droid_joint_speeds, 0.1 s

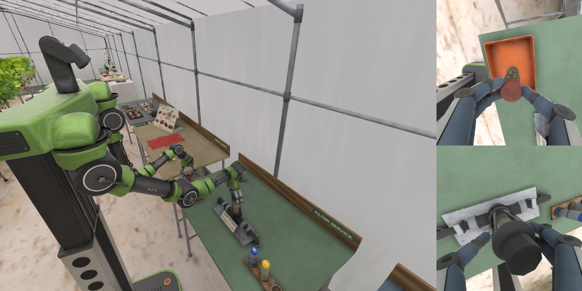R joints -20 40 48 24 -80 108, 654 4 179, -1 -26 -97, 0 -97 26, 60, tips 0 -40 145, 12 38 147, -12 36 147. L joints 25 -5 111 17 -75 152, 446 362 176, -8 0 -100, 99 -6 -8, 25, tips 0 26 144, 12 -16 146, -12 -17 146. Torso joints 822. Base. Camera 250 -787 1051, 31 82 -49, 93 -37 -3

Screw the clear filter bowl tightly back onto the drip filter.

[-0.01, 0.10, -0.17, -0.07, -0.84, -1.98, 0.44, 0.000, 0.009, 0.010, 0.000, 0.009, 0.001, 0.000, 0.000, 0.000, 0.00, 0.00, 0.00, 0.00, 0.00, 0.00, 0.92, 0.000, 0.000, 0.000, 0.000, 0.000, 0.000, 0.000, 0.000, 0.000, 0.000, 0.000, 0.000, 0.00]
